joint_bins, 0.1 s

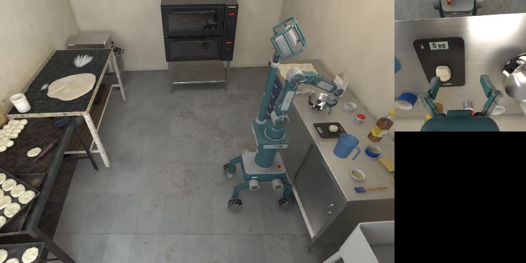R joints -2 -3 119 0 64 0, 376 12 269, 0 0 -100, -3 100 0, 70. Base. Camera -663 -1375 1457, 2 71 -70, 100 -3 0

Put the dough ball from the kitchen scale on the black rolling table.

134 135 123 128 126 120 254 128 128 128
